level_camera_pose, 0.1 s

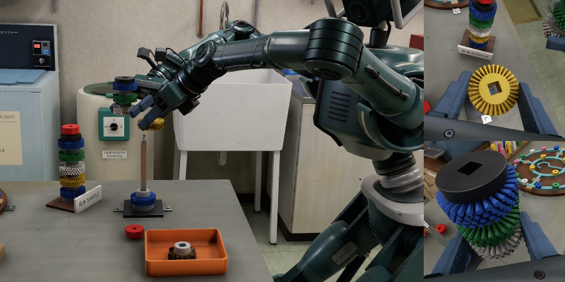R -201 312 1303, -55 42 -72, -80 0 60, 57. L -122 303 1172, -63 72 29, 38 -3 92, 56. Base. Camera 520, 1 28 96, 100 -4 0
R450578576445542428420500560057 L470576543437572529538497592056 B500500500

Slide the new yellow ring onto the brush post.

R450578576445542428420500560047 L466576544436571529538497592047
